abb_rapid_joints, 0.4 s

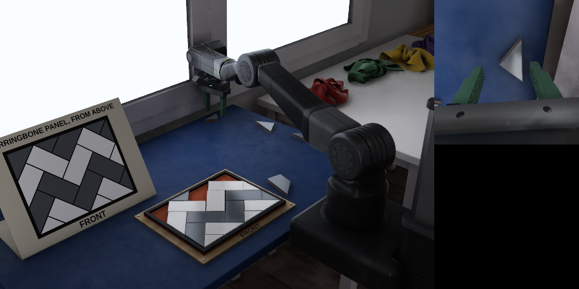R joints 13 86 6 0 88 -109, 811 -239 42, 0 0 -100, 99 10 0, 61. Torso joints 492. Base. Camera -539 1053 903, 63 -61 -47, -70 -72 -1
MoveAbsJ [12.9,86.2,6.1,0.0,87.7,-108.9], vmax, fine, tool0;
g_MoveTo 61.2;
Set_torso [492.1];
Set_base [0.0,0.0,0.0];

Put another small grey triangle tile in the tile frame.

MoveAbsJ [12.8,87.7,6.2,0.0,86.1,-108.8], vmax, fine, tool0;
Set_base [0.0,0.1,0.0];
